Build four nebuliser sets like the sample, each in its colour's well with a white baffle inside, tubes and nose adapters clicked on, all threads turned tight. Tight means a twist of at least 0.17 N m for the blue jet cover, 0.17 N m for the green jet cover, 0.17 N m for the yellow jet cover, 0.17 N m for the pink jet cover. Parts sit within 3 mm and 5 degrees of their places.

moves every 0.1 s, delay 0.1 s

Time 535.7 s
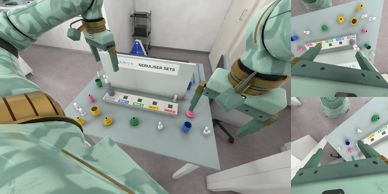C548 R546564289500600500423500563110e598500240 L459563353500600499422500562110e397531325 E539548

hold
R502499497500499500500
R506499493500498500500
R513499487500495500500 L500499499
R519499481500493500500
R519498481500493500500
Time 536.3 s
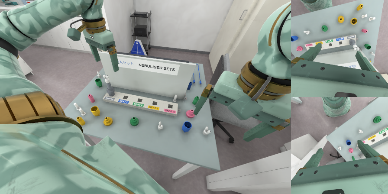C548 R550564286500600500419500559110e600500237 L459563353500600499422500562110e397531325 E539548

R514498485500494500500
R508499492
R503500497
hold
hold
L509505497
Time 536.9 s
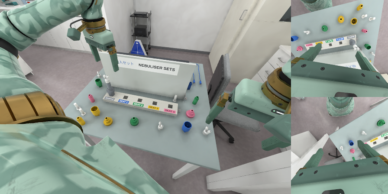C548 R555563280500600500416500554110e606501230 L459563353500600499422500562110e397531325 E539548

L519511493500500500493
L532519489e514488512
L542525485500500500494e522486517
L548530483
L549529483501500499495
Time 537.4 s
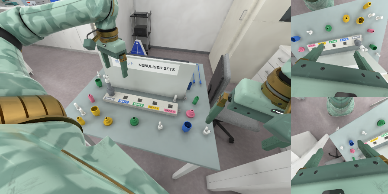C548 R555563280500600500416500554110e606501231 L471570349499600499422500562097e403525330 E539548

L549529482
L549529482500500499495
L549529483
L549529483500500498495
L549529482
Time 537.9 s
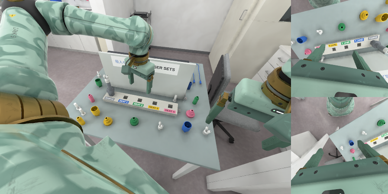C548 R555563280500600500416500554110e606501230 L496585340498600499422499562087e426517341 E539548

L549529482500500499495
L549528482
L549529482500500499495
L549529482
L549529482501500498495
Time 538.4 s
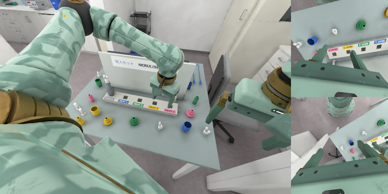C548 R555563280500600500416500554110e606501230 L520600332498600499422499562072e455519346 E539548

L549529482
L548529482500499499496
L547528483
L545527484
L533527488
